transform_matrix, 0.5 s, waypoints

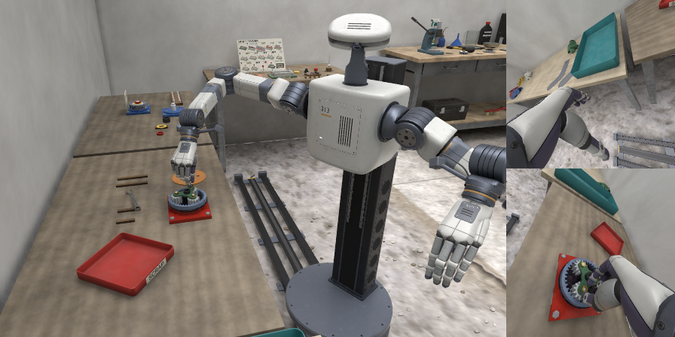R 472 -351 89, 0 1 -100, 82 57 0, 6, tips 15 32 124, 15 62 125, 6 44 74, -10 40 66, -22 39 60. L 409 473 188, 0 0 -100, -100 0 0, 96, tips 15 12 123, 21 -106 124, 4 -106 125, -13 -107 122, -28 -104 102. Base. Camera 1121 652 705, -62 -65 -44, -72 69 -1
right matrix: -0.568 0.823 -0.003 0.472 0.823 0.568 0.007 -0.351 0.008 0.001 -1.000 0.089; gripper: 0.006; thumb: 0.015 0.032 0.124; index: 0.015 0.062 0.125; middle: 0.006 0.044 0.074; ring: -0.010 0.040 0.066; little: -0.022 0.039 0.060
left matrix: -0.001 -1.000 0.000 0.409 -1.000 0.001 0.000 0.473 0.000 0.000 -1.000 0.188; gripper: 0.096; thumb: 0.015 0.012 0.123; index: 0.021 -0.106 0.124; middle: 0.004 -0.106 0.125; ring: -0.013 -0.107 0.122; little: -0.028 -0.104 0.102
base: 0.000 0.000 0.000

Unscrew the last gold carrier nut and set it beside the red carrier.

right matrix: -0.582 0.813 -0.004 0.471 0.813 0.582 0.007 -0.350 0.008 0.001 -1.000 0.083; gripper: 0.000; thumb: 0.015 0.038 0.125; index: 0.016 0.055 0.125; middle: 0.006 0.043 0.074; ring: -0.011 0.040 0.066; little: -0.021 0.039 0.060
